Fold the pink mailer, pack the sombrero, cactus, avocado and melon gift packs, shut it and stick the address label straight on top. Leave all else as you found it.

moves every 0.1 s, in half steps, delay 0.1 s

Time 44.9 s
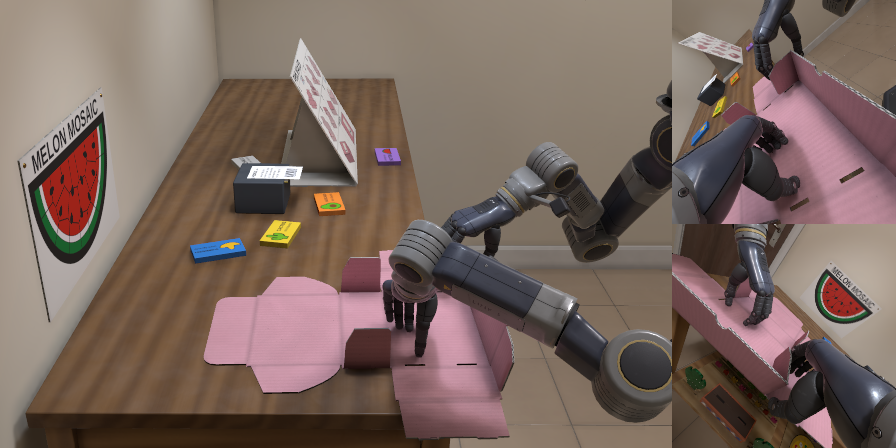C525 R555659543477597495405477478047t515516624i521577625m504579625r488579622l473581609e626668599 L532666502500600501500501400052t514486624i521420626m504419625r488419622l472417610e590635434

R502498472502510494500t500507500i500496500m500499500 Lt500498501
R504498478502508494500t501516498i500491499m500497500r500495500l500495500
R504496482500506496500t502527494i500487498m500495499
R502496484500504498500t503531490i500485496m500493498 Lt501498500
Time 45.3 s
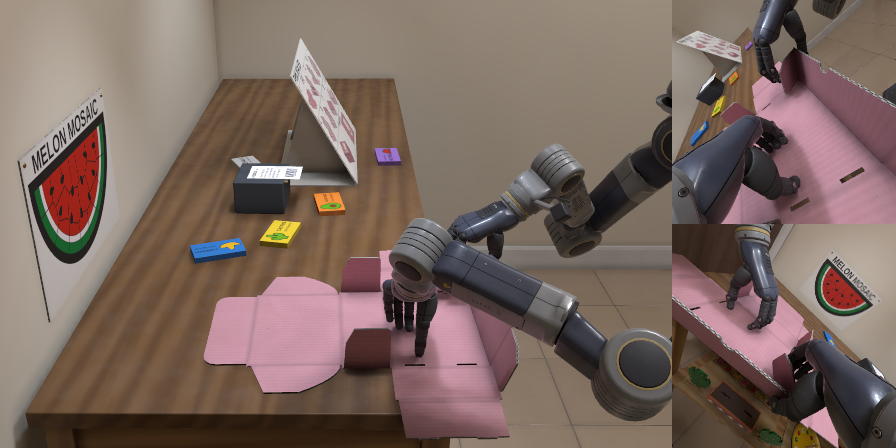C525 R556659538481598497403481485031t515526623i521570625m504575625r488574622l473575609e618665597 L532666502500600500500500400051t514486625i521420625m504420625r488419622l472417610e589635435

R502496486500502498500t503524492 Lt501499500
R502496486500502498500t503520493i500486496m500491499r500493500l500493500 Li500500501m500500501
R504496488500500496500t502512496i500489497r500492500l500492500
R506496488t502512496i500488497m500493500r500492500l500492500
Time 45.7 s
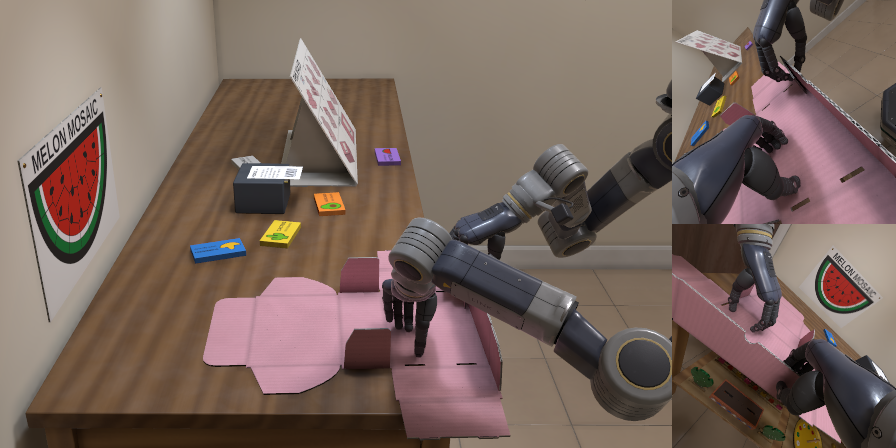C525 R557659536483599497402483487006t515542620i521561623m504565623r488568622l472570609e615663596 L532666502499600500500500400051t515487625i521421625m504420625r488419622l472417610e589635435

R506498486500498498500t503514495i500486496m500494499r500494500l500494500
R504498486500498498500r500495500 Li500498500
R502498490t503513495i499488496m500497500r500496500l500496500
Rt502510497i499491498m500499501r500496500l500497500 Lt502497500i500496500m500498500
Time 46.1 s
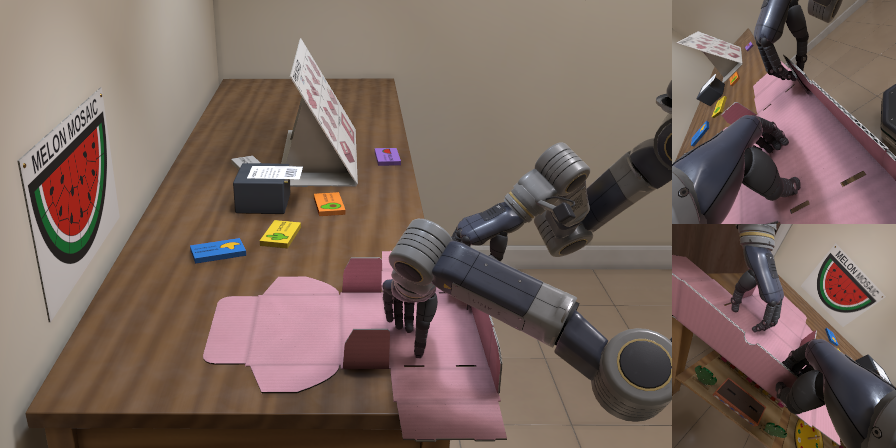C525 R558658535484599498402484487004t515541621i521559624m504559622r488561622l472563609e613663595 L532666502499600500499500400051t514488625i521422625m504421625r488419622l472417610e589635434

Rt502504500i500494499m500502502
Rt501500501i500497499m500503501 Lm500497500
R502498494i500498499m500501500r500501500 Lt503497500i500496501
R502494496t500502499i499500500m500498499l500501500
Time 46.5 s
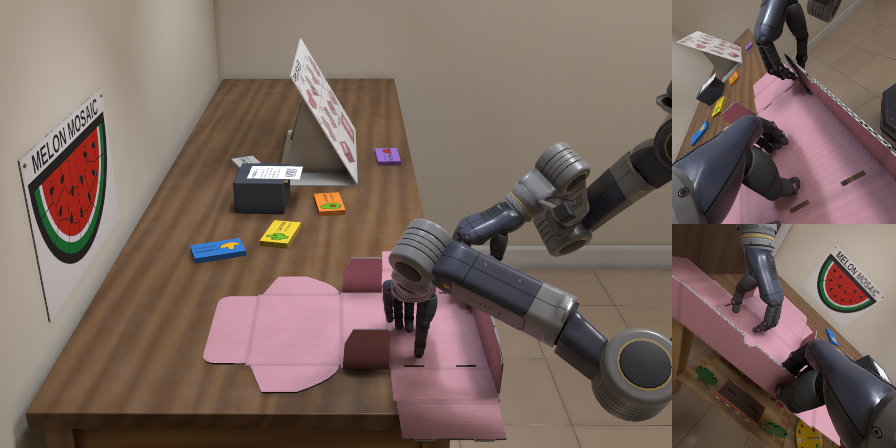C525 R558658534485599497402484487008t514537623i520559624m504561624r488559622l472561609e613663594 L532666502499600500499500400052t514487624i521421625m504419625r488419622l472417610e589635434

R500484498i500501500m500498499r500502500 Lt503497500
R500470500t500501498i500503500m500501499r500503500l500503500 Li500495500m500501500
R498458500502498500500t501503499i500501500m500501500r500501500l500501500 Lt503497500
R496448498502492500500t500502499i500501500m500502500r500502500l500502500
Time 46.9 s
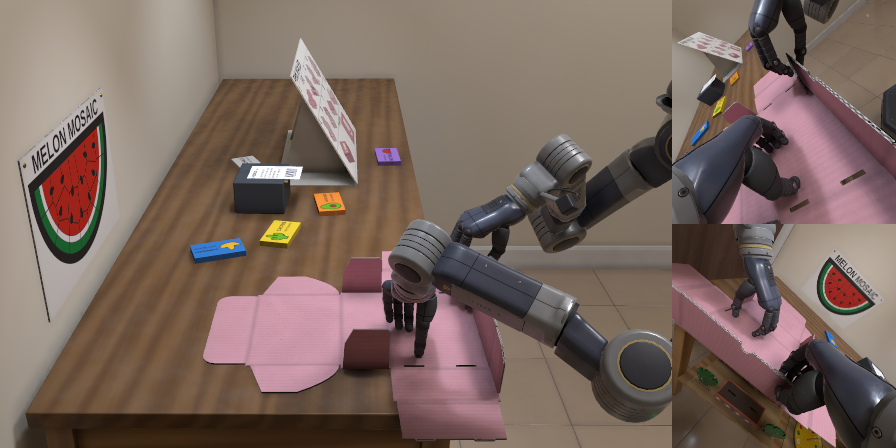C525 R558652534485599498402484485011t514535622i520562624m504561623r488562622l472563609e608659594 L532666502500600500499500400052t514487624i521420625m504419625r488419622l472417610e589635434

R494450496502484498500t500494500i500507500m500508501r500509500l500509500 Li499495500
R490464494502474498500t500485501i500512501m500512502l500511500e476470512 Lt504497500
R486478494502466498500t501488502i501508501m500508502r500508500 L502500500t504500500i499493500m500498500r500498500l500497500
R484488494502464496500t501488501i501508500m500509501r500509500l500509500 L504466500t504501500i500493500
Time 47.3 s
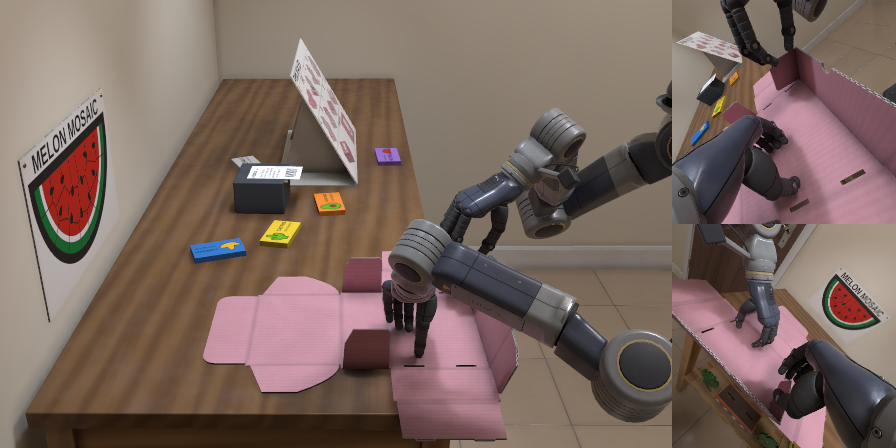C525 R556644533486599497406486467031t514525623i520572625m504571625r488570622l472573609e602652595 L532665502500600500499500400053t517486624i521417625m504419625r488419622l472417610e589635435

R486492492502464496500t500492501i501505500 L504428500t500503500m500498500r500498500
R488492490502464498500t500492500i500506500m500507500r500507500l500506500 L504408500t498503500i500502500e482448498
R488494490504464498500t500494500i500504500l501504500 L512410494502494502500t497502500i500504500
R486496490504464498500t500495500i500504500m500504500r500504500l501504500 L528426480504484502500
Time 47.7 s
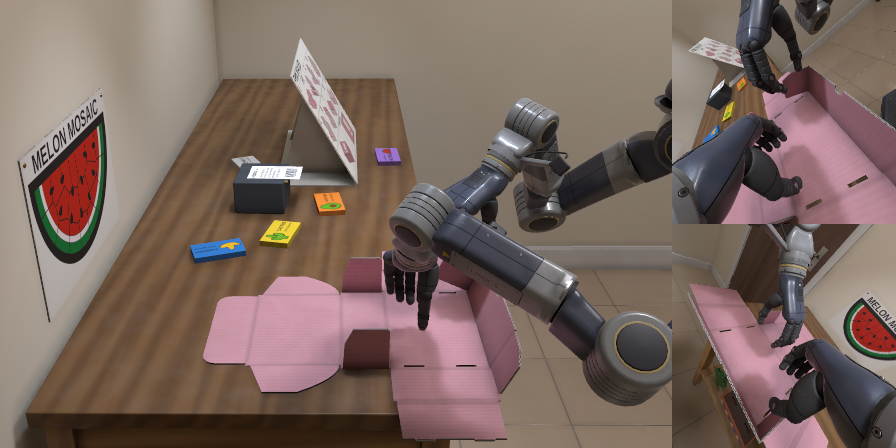C525 R552642531490599496419490443047t515516624i521578625m504578625r488579622l472581609e600650597 L533648502499600501501501400058t516489624i521415625m504417625r488417621l472414610e587627433

R486498490502462498500t500495500i500505500m500504500r500504500l500504500 L544450468508476504500
R486498490502462498500 L554478462510470506500
R488498490502464498500t500496500i500504500m500504500r500504500l500503500 L558496460512468504500
R488498490502464498500 L558502460512468504500
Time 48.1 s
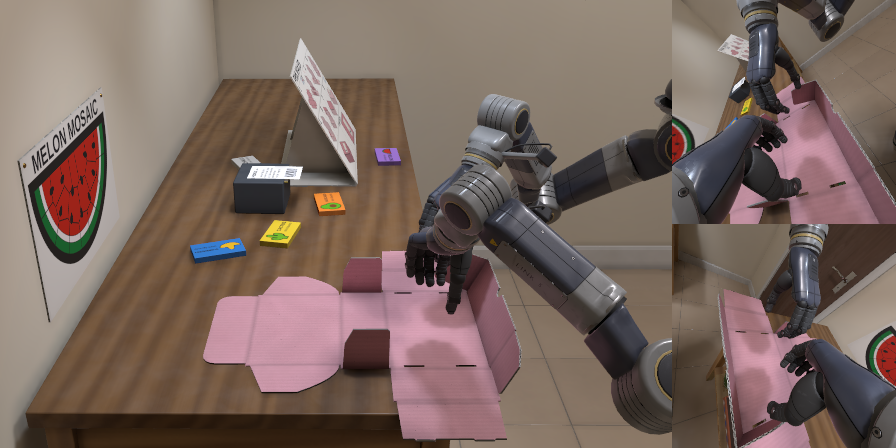C525 R549642528493600496438493422056t515511624i521583625m504582625r488583622l472586609e598647597 L544642494495600507523508403057t515489624i521417625m504417625r488417621l472414610e597634420

R486498490504464498500t500496500i500504500m500504500r500504500l501501500 L560502460512468506500i500501500m500501500l500501500e570548452
R486498490504464498500l500502500 L560502460512468506500e574546458
R486498490502464498500t500496500i500504500m500504500r500504500l500502500 L560502460510468504500e574548468
R486498490502464498500 L560502460510468504500e576548476
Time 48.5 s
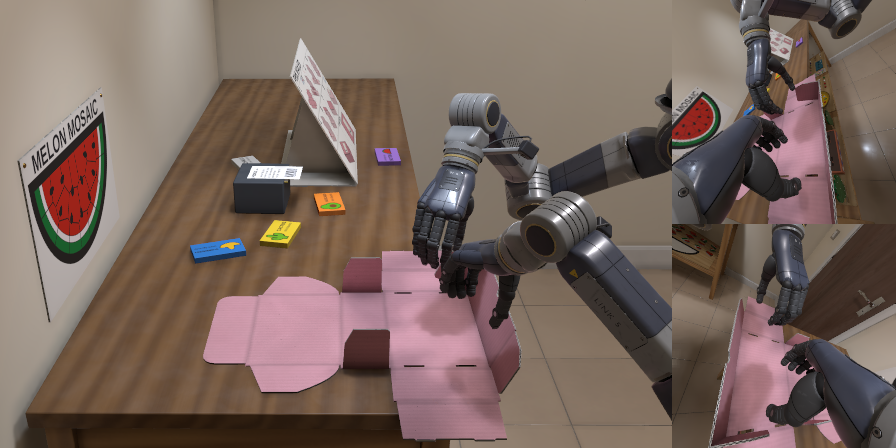C525 R546642526496600497463496407064t515507624i521587625m504586625r488587622l472589609e594642595 L556642485488598514546518413056t515489624i521418625m504418625r488417621l472415610e613645411

R486500490504466498500t500496500i500504500m500504500r500504500l500504499 L558502460510468506500
R488504490504464498500 L558502460510468506500
R488514488502464498500t501496500i500503500m500504500r500503500l500505498 L560502460510468504500
R488530484502468498500i500502500r500502500l500503499 L560504460510468504500
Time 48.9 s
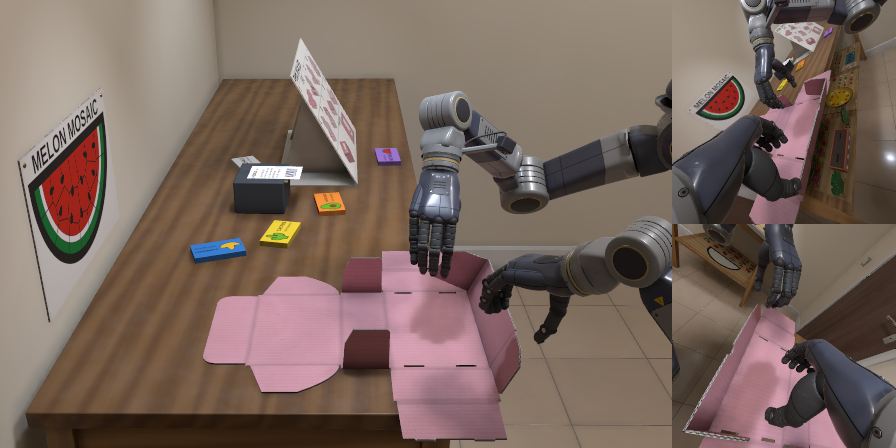C525 R542643523499600499489499401072t515503624i521591625m504591625r488591622l473591608e590637590 L569643476479596518565528429056t515489624i521418625m504418625r488417621l472415610e632656410

R492550482502476498500t500498500 L554516462510470504500t500499500r500501500
R496568480e506520488 L546540466508472504500
R500574484500498500500 L530564476506480502500e602578610
R502564490 L510580488e578568636
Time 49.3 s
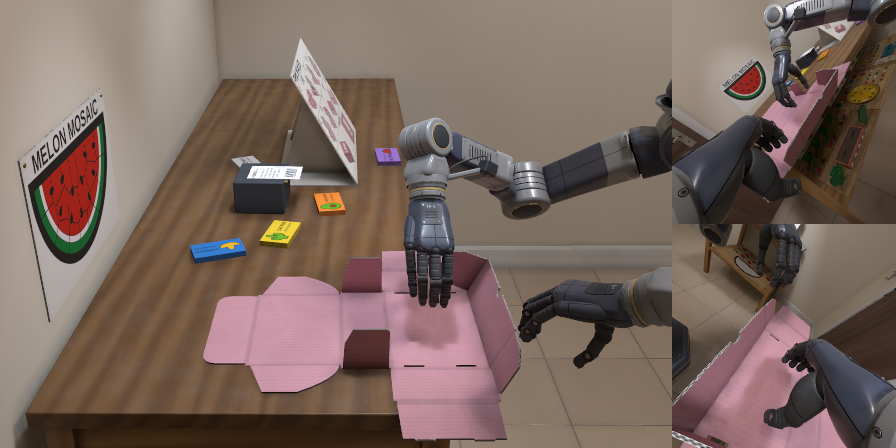C525 R541657519500600500500500400076t515501624i521592625m504592625r488592622l472594608e591641587 L578651469472594520577534446056t515488624i521418625m504418625r488418622l472415610e655673426

R502552494 L498570498500498500500e544546624
R500540496 L496536502e514520564
R502534498
R502532500
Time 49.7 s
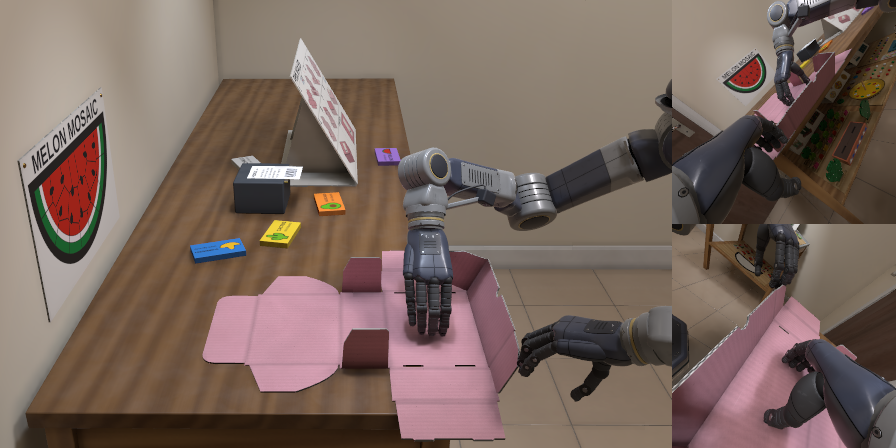C525 R541666518500600499500499400076t515501624i521592625m504592624r488592622l472594608e593645587 L577660468472594520577535446056t515488624i521418625m504418625r488418622l472415610e660679443

R504532502502500500500m500501501
R502534504
Rt501502501
hold
Ri500501500m501502501
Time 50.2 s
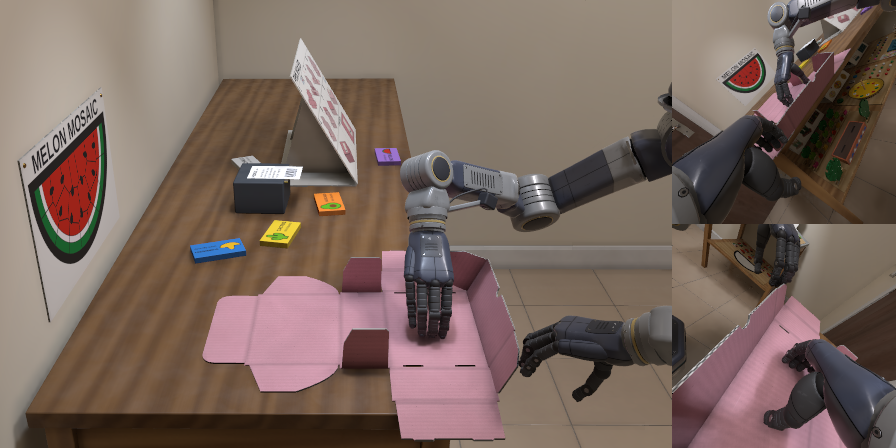C525 R541666518499600499500499400076t515500624i521592625m504591624r488592622l472594608e593646587 L577660468472594520577534446056t515488624i521418625m504418625r488418622l472415610e660679443

Rt501503501m501503502
R502534504
L498500502
Rt501504501m500504502
L498500502
hold
Ri500501500m500505502
Rt501505500 L496502500
L482502502
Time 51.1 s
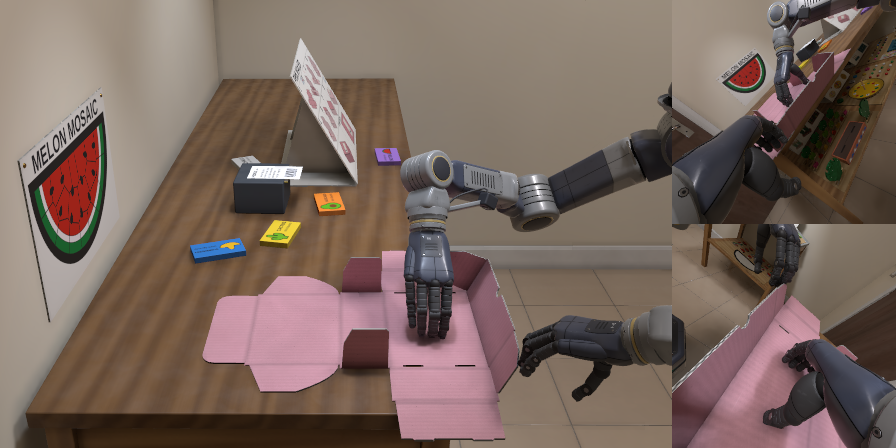C525 R541666518498600499500499400077t515500625i521593625m504591625r488592622l472594608e593646587 L577660468472594520577535446056t515488624i521418625m504418625r488418622l472415610e660679443

Rm500506502 L466500502
Ri500499500 L460500500
L460500498500496500500
Rt501505501 L458500500498490498500
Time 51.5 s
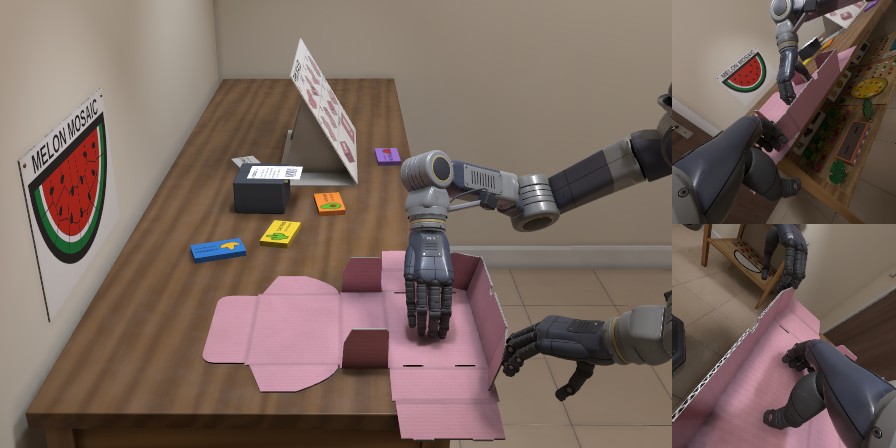C525 R541666518498600499500499400077t515500624i521592625m504591625r488592622l472594608e593646587 L570660468472594519578534447055t515488624i521418625m504419625r488418622l472415610e655676433

Rt500506501m500506502 L458500506498484496500
L460500512498482496500
L464500518498482498500
Rm499507502 L468498526498484498500m500499501
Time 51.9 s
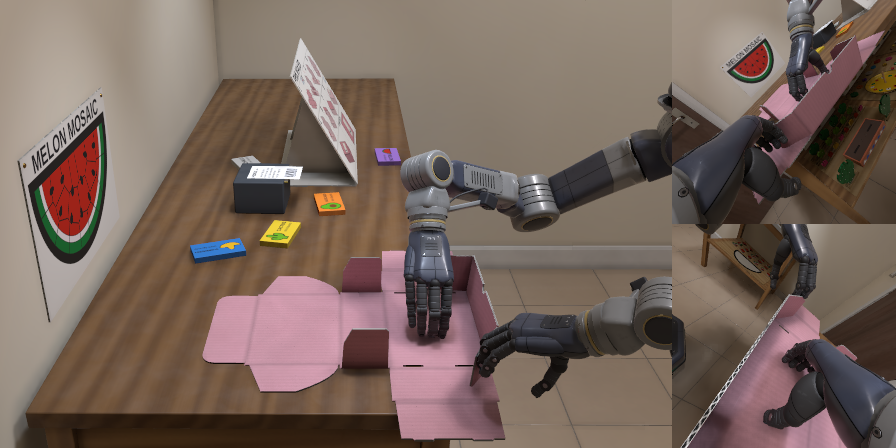C525 R541666518498600499500499400076t515501624i521592625m504592625r488592622l472594608e593646587 L561660471472595514585531457055t515488624i521418625m504419625r488418622l472415610e647673427

L470498530498484498500m500498501
L474500534498484496500m500499500
L480500536500484496500t500498500i500501500m500502500r500502500l500502500
L486500530500488498500t500495500i500503500m500502499
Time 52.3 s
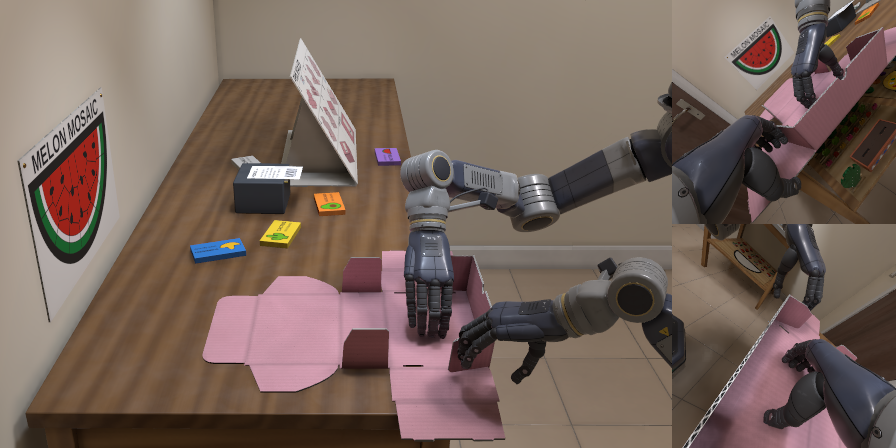C525 R541666518498600499500499400076t515501624i521592625m504592625r488592622l472594608e593646587 L556660478473596510590528467054t515488624i521419625m504418626r488418622l472416610e636671426

Rt501506500 L488500524500490498500t500488499i500506499m500504499
L492498526498490496500t499500500i501500500m500501500
Rt501507501m500507502 L496498532498488494500t500501500i501499500m500502500r500502500l500502500
L498500536498488494500e450482506
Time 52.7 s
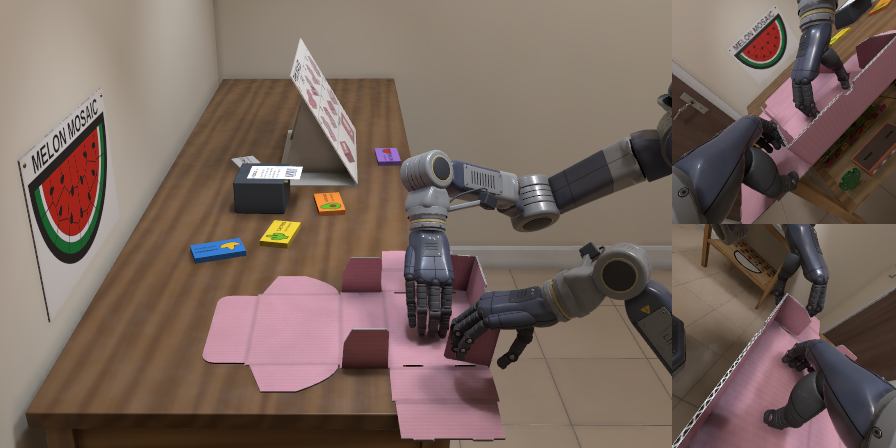C525 R541666518498600499500499400076t515501624i521592625m504592625r488592622l472594608e593646587 L555659484475597507593526475047t515483624i521422625m504421625r488420622l472418610e628669428

Rm499508502 L498498536498488494500t500498500i500502500m500503500r500503500
L500498532498488494500t500497500i500502500m500501500r500504500l500503500
L502498528498490494500t501486498i500507499m500503499r500505500l500506500
L502498522500492496500t503473494i500512498m500505499
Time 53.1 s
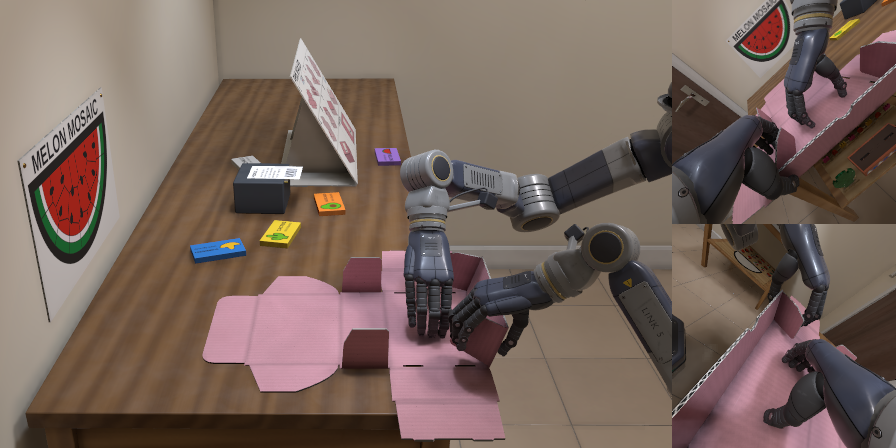C525 R541666518498600499500499400076t515501624i521592625m504592625r488592622l472594608e593646587 L555659490479598503596521483044t514482624i521425625m504423625r488424622l472422610e618665431

L502498518500494496500t504466490i500515497m500508498
L500496514500496496500t504473491m500506499
L500496512t503478492i499514496m500509498r500507500l500506500
L500496512500500498500i499512497m500508499r500508500l500507500
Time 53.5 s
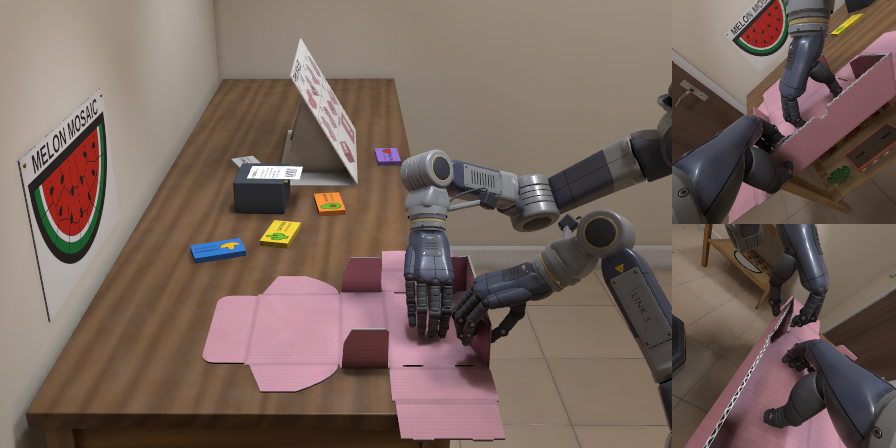C525 R541666518498600499500499400076t515501624i521592625m504592625r488592622l472594608e593646587 L557658494482598503597518486013t514463620i521439622m504432623r488428622l472426610e614664433

L500496512498500496500t504482494r500508500l500507500
L500496512t505481493i500508498m500505500r500506500l500506500
L500498512500502498500t505481493i500510497m500505500r500505500l500505500
L500498512t504483494r500504500l500504500
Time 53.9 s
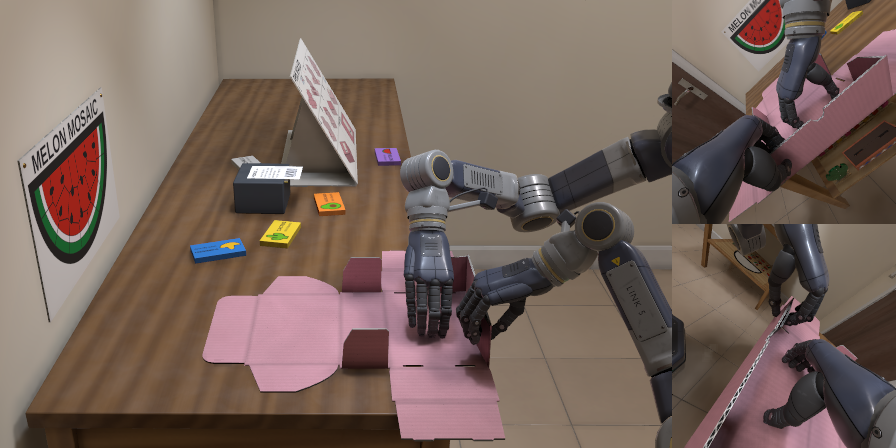C525 R541666518498600499500499400076t515501624i521592625m504591625r488592622l472594608e593646587 L557658495484599501598516487005t513460621i520441623m504440622r488437622l472435610e611662434

Lt504487496i501508498r500504500l501504500
Rm499509501 Lt504493498i501506499m500499501r500503500
Rm499510501 Lt504498500i501503500m500497502
Lt503500500i500502499
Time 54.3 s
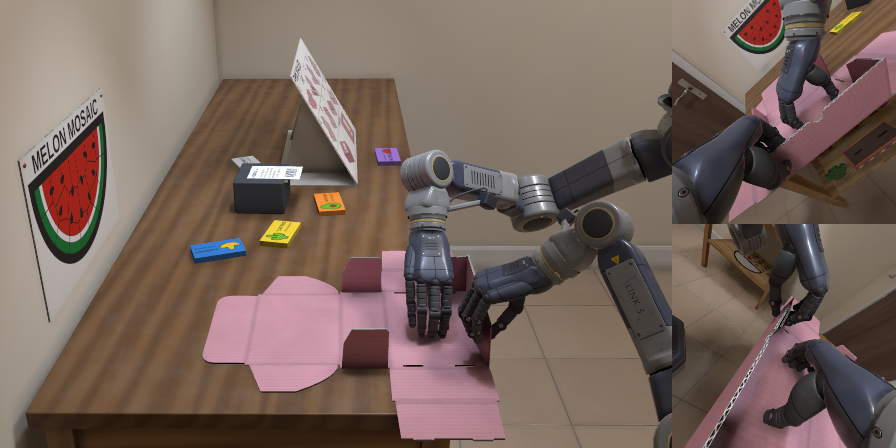C525 R541666518498600499500499400076t515501624i521592625m504592625r488592622l472594608e593646587 L557658495484599502598516487006t513461622i520441624m504441623r488441622l473439610e611662435

L500496506t500499500i500501500m500500499
Rt501507500 L498488502t499498499i500500499m500502498r500499500l500499500
L498476500t499499499i500498500m500500499r500497500l500497500
L498464498t499497499i500499500m500501500r500498500l500498500
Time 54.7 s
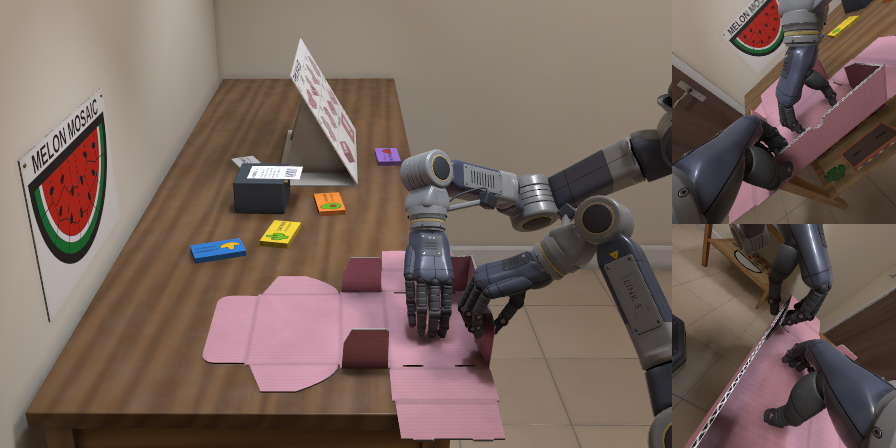C525 R541666518498600499500499400075t515502624i521592625m504593625r488592622l472594608e593646587 L557655496484599502598516486010t513465623i520440624m504441622r488440622l473438610e608660435

L494452498500504500500t499498499i500498500m500499500r500497500l500498500
Rt501506501 L488444496500510498500t499500499i500497500m500497500r500496500l500496500e458456496
L476452492496522498500t501511500i500490500m500490501r500490500l500488500
Rt501505501 L466470490494532498500t502513501i500491501m500490502r500490500
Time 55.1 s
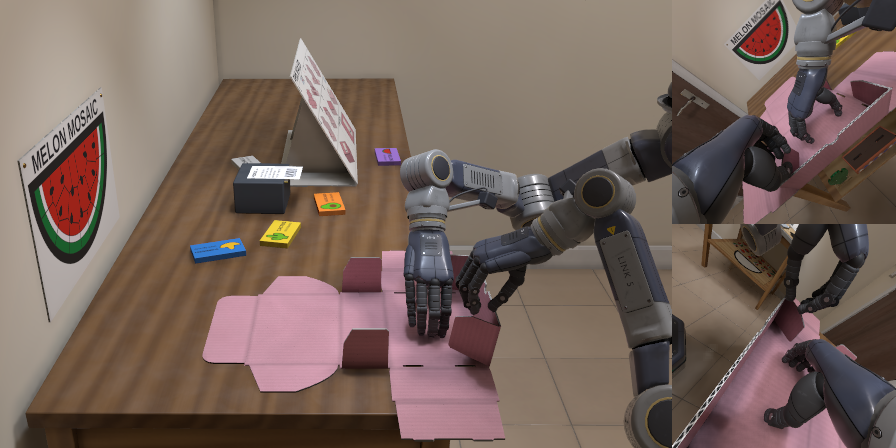C525 R541666518498600499500499400075t515502624i521592625m504593625r488592622l472594608e593646587 L555644496485599502596515477016t512466622i520435624m504437623r488435622l473432610e600652435

Rm499507502 L462484490496536500500t502511502m500492502
L462492490496538500500
L462494488496538500500t501502501m500498501
L462494488496536500500t501501500i501499500
